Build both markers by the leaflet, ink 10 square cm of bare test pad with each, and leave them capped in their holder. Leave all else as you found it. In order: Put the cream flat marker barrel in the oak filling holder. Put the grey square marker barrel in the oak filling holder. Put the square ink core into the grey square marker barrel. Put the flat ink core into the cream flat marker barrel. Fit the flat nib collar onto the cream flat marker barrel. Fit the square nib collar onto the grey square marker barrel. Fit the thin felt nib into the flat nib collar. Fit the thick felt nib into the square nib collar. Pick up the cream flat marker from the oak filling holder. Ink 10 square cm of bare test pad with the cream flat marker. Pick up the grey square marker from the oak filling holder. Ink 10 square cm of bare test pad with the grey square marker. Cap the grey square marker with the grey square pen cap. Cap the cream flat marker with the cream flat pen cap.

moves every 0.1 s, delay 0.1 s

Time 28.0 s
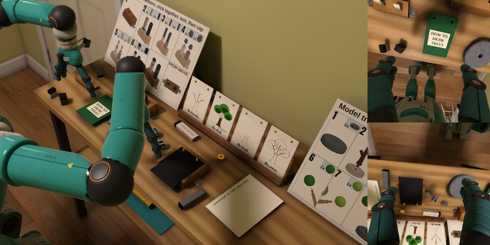C543 R466707461500600501422499562126t500425646i512574647m488574647e462662387 L412711527499600501579501438126t500575645i512426647m488426647e353669568

hold
B501499499
B503495498
B505489496
B508483494
B511478491
B513474490
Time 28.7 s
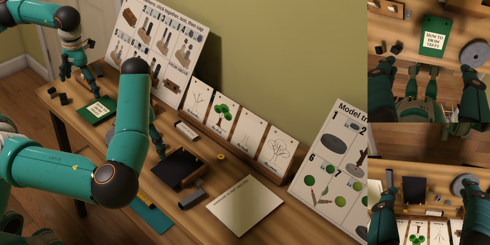C543 R471707458500600501422500563126t500425646i512574647m488574647e465662385 L418711525500600500578501437126t500575645i512426647m488426647e359669567

B515470488
B517467487
B518465486
B518464486
B518463486
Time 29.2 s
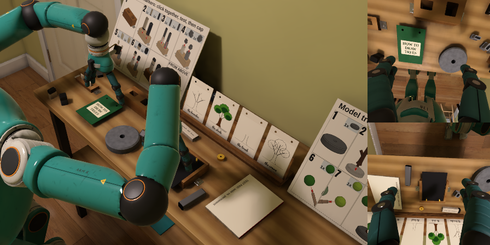C543 R489707448500600501425500566126t500425646i512574647m488574647e480662375 L439711518499600501575501434126t500575645i512426647m488426647e382669562

B517464486
B517465486
B516467487
B515470489
B513474490
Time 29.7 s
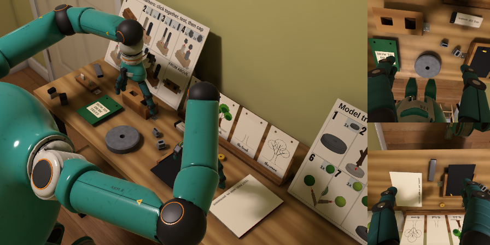C543 R510707435500600501429499570126t500425646i512574647m488574647e497662363 L464711507499600501571501430126t500575645i512426647m488426647e409669554

B511478491
B509483493
B506488495
B503493497
hold
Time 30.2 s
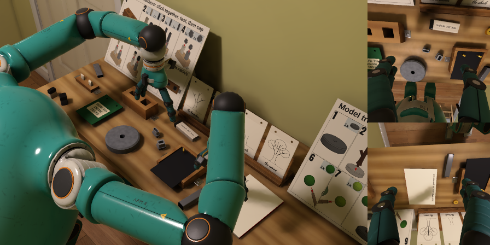C543 R522707427500600501431499572126t500425646i512574647m488574647e507662355 L478711500499600501569501428126t500575645i512426647m488426647e425669549

hold
hold
hold
hold
R500496500t500503500i500497500m500497500 L490499508t500497500i500504500m500504500e487491511
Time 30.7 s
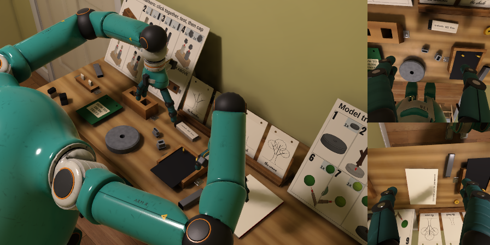C543 R522707427500600501431500572126t500425646i512574647m488574647e507662355 L478711500499600501569501428126t500575645i512426647m488426647e425669549

R500493500t500511500i500489500m500489500 L479498518499500499500t500488500i500512500m500512500e475488521
R499494501t500508503i500494502m500494502 L469497527498500498500t500488500i500512500m500512500
Rt500501499i500499499m500499499 L463498531497500499500t500490500i500511500m500511500
R500500500t500501499i500497499m500497499 L461498532498500499500t500493500i500511500m500511500
Rt500500498i500498499m500498499 L460497532t500494500i500511500m500511500
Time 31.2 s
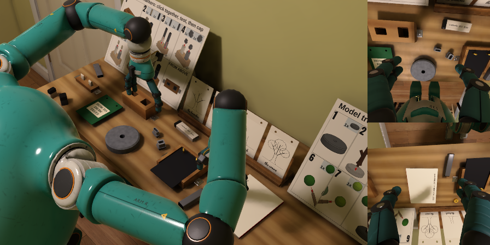C543 R522705427500600501431499572117t500433647i512567648m488567648e507662355 L466710510502600498569497428107t500563646i512439647m488439647e411666560

Rt500503499i500496499m500496499 L461497532t500494500i500511500m500511500
Rt500506501i500496501m500496501 L461497533t500494500i500511500m500511500
Rt500518503i500486502m500486502 L461497532t500493500i500511500m500511500
Rt500502501i500497501m500497501 L461497532t500492500i500511500m500511500e447496511
Rt500508501i500493501m500493501 L461497532501500501500t500491500i500512500m500512500e446493506
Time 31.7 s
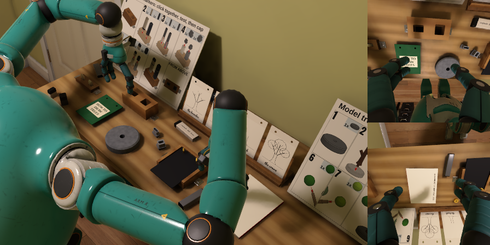C543 R522705427500600501431499572103t500440647i512559648m488559648e507662355 L445708528503600497569496428081t500554646i512455647m488455647e385667571

Rt500492498i500507499m500507499 L461497532t500491500i500511500m500511500
L461497532501500501500t500491500i500505500m500505500
L461497532t500492500i500504500m500504500
Ri500503499m500503499 L461497533501500501500t500489500
L462497532502500501500t500497499i500505499m500505499
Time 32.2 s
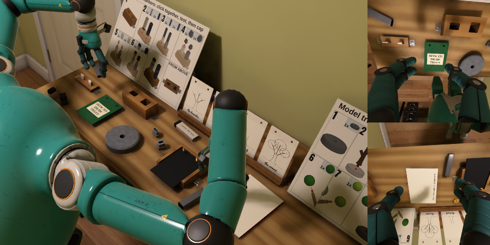C543 R522705427500600501431499572107t500438646i512561647m488561647e507662355 L424706545502600498569498428056t500541646i512467647m488467647e354664572

L465497529t500487497i500512497m500512497
L469498526501500501500t500497499i500502499m500502499
L476498520t500488498i500505499m500505499
L483499514t500502501i500494501m500494501
L491499508i500495501m500495501
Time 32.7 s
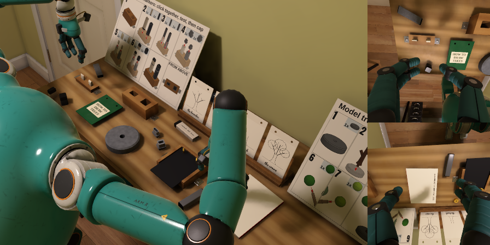C543 R522705427500600501431499572109t500437646i512562647m488562647e507662355 L405705560501600500569500428035t500527644i512475645m488475645e330658562

hold
hold
hold
L500500500
hold
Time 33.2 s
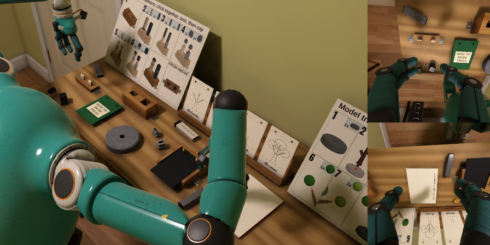C543 R522705427500600501431499572109t500437646i512562647m488562647e507662355 L403705562500600500569500428045t500532645i512470646m488470646e329657561

R501501502501502500500
R501502503502503499500
R502503504502505498500
R502504506503506498500
R503505508505508498500
R504506510506510498500
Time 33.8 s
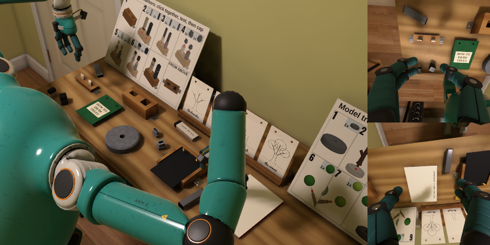C543 R523707429502600504436498577109t500437646i512562647m488562647e507662355 L403705562500600500569500428045t500532645i512470646m488470646e329657561

R504507512507511498500e501506499
R504507514508512498500e502508500
R504507515509513498500e501507499
R504508517510514498500e501507499
R504507520512515498500e501508499
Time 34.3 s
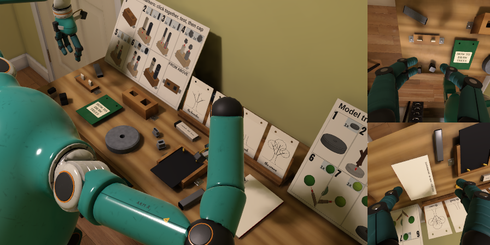C543 R525710436508598516454489588109t500437646i512562647m488562647e508665354 L404705562500600500569500428045t500532645i512470646m488470646e329657561

R505507523513516498500e502509499
R505506525515516499500e502509500
R505504529517515499500e503509502
R506503531518514498500e504509504
R507501533519512497500e504508503
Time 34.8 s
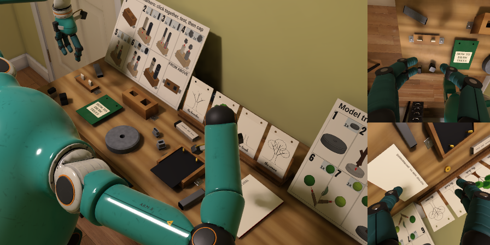C543 R528713450518591536480467592109t500437646i512562647m488562647e509669355 L403705562500600500569500428045t500532645i512470646m488470646e329657561

R507497534519509495500e505506505
R507494535519505493500e505503506
R506490534518501490500e505501506
R504487533517497488500
R501484531516493487500
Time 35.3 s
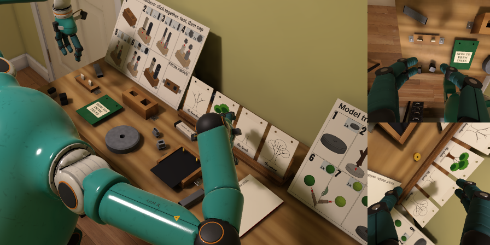C543 R532711468533572561487439578109t500437646i512562647m488562647e512670358 L403705562500600500569500428045t500532645i512470646m488470646e329657561

R498484527514490485500e502495505
R495483524512487482500e501492505
R493483521508484479500e500488505
R492483517504482475500e499485504
R493485512501481470500e497482503
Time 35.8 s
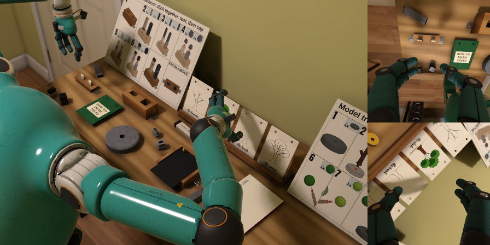C543 R531700484535542584448434555109t500437646i512562647m488562647e512663362 L403705562500600500569500428045t500532645i512470646m488470646e329657561

R494485508498479466500e494479502
R493486506495478464500
R492486505494477463500
R488487503494477465500
R483488501495476472500
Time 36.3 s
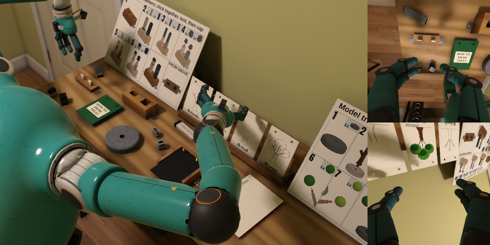C543 R526692488521529593404488526109t500437646i512562647m488562647e508651363 L403705562500600500569500428045t500532645i512470646m488470646e329657561

R476492498495476486500
R471497495493479501500e496499495
R470502492491484513500e499504495
R471506489488488518500e501507496
R474508487486491518500e503508497
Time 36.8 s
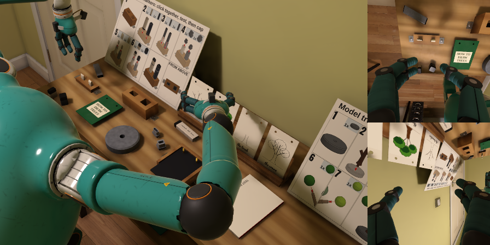C543 R513690487491537592400498491109t500437646i512562647m488562647e506650361 L403705562500600500569500428045t500532645i512470646m488470646e329657561

R477511485483493517500e504509499
R482512483481495515500e504507500
R486514481479497513500e505508501
R490514479478500510500e505507502
R494515478478502508500e505506503
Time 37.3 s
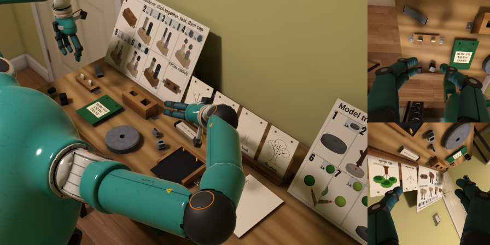C543 R500697477466560572408463488109t500437646i512562647m488562647e509654361 L403705562500600500569500428045t500532645i512470646m488470646e329657561

R498514478477504506500
R502513478477506504500
R505511478478508501500
R508509479479509499500
R510508479480510498500
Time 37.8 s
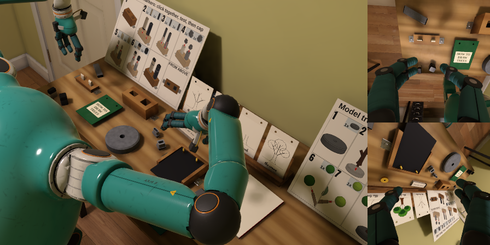C543 R500704465466580549411455512109t500437646i512562647m488562647e510656362 L403705562500600500569500428045t500532645i512470646m488470646e329657561

R512506480481511497500
R513504481482512496500e503500506
R514502482484512495500e503498506
R515500481484513494500e503497506
R514499484486513494500e503498505
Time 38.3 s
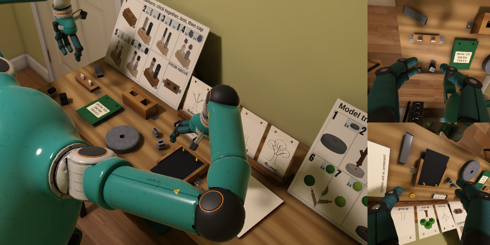C543 R507707454479594525415469543109t500437646i512562647m488562647e513656365 L404705562500600500569500428045t500532645i512470646m488470646e329657561

R512498486488511494500e502498505
R511497488490510494500
R511496489492509494500
R510496490493509494500
R508496492494507495500
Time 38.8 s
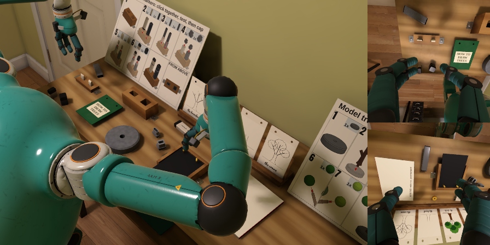C543 R514706446493599508424490564109t500437646i512562647m488562647e514655367 L403705562500600500569500428045t500532645i512470646m488470646e329657561

R506497494495506496500
R504498496497504497500
R503499497498503498500
hold
hold
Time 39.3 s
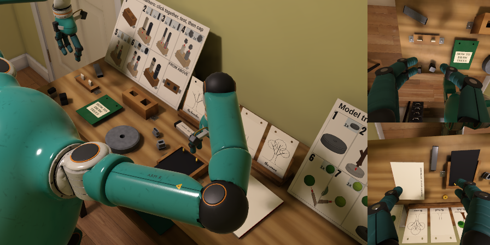C543 R517705443500600500431500572109t500437646i512562647m488562647e514655368 L403705562500600500569500428045t500532645i512470646m488470646e329657561

R497503510
R494507522500501500500e511498521
R492511534
R490513542500502500500
R488515545500502500500
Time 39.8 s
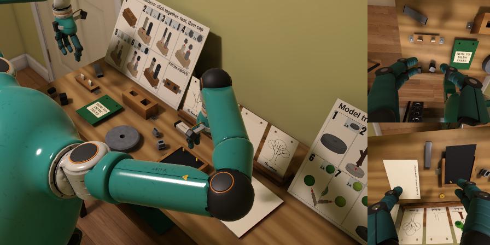C543 R515708453500600500432500573109t500437646i512562647m488562647e521655381 L403705562500600500569500428045t500532645i512470646m488470646e329657561

R488515545500502499500
R488516545
R488515546501501500500e507504548
R488515546501502500500
R489514545
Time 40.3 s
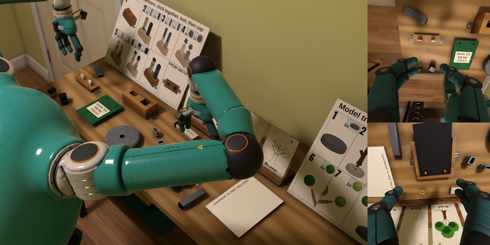C543 R509716476500600499434501575109t500437646i512562647m488562647e526658403 L403705562500600500569500428045t500532645i512470646m488470646e330657561

R488516544
R488516544
R490518540501501500500
R492519533
R494518523
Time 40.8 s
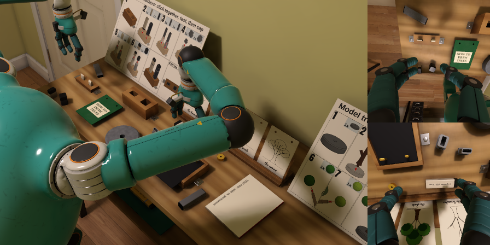C543 R502726501500600499436500577109t500437646i512562647m488562647e524664431 L403705562500600500569500428045t500532645i512470646m488470646e330657561

R496515513
R498509506
R500503502
hold
hold
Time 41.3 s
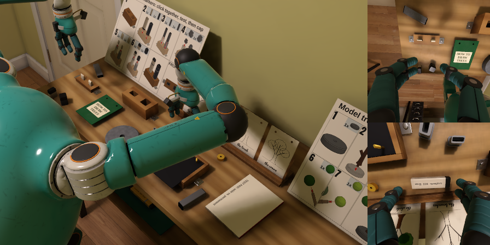C543 R501731506500600500436500577109t500437646i512562647m488562647e523667435 L403705562500600500569500428045t500532645i512470646m488470646e329657561

hold
R499504501
R498508502
R498512502
R499513501e499504504
R500512500e499501503
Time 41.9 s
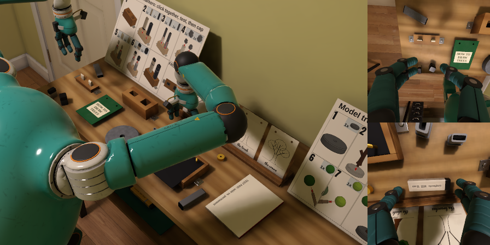C543 R500735507500600500436500577109t500437646i512562647m488562647e523668436 L403705562500600500569500428045t500532645i512470646m488470646e329657561

R500510500e500503501
R500507500
R500505500t500506500i500496500m500496500
R500503500t500507500
R500502500i500496500m500496500
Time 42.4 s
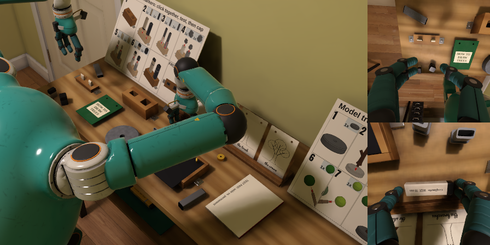C543 R500739507500600500436500577104t500439646i512561647m488561647e523670436 L403705562500600500569500428045t500532645i512470646m488470646e329657561

Rt500502500i500495500m500495500
hold
Rt500501500i500495500m500495500
Rt500502500i500495500m500495500
Ri500495500m500495500
Rt500499500i500499500m500499500
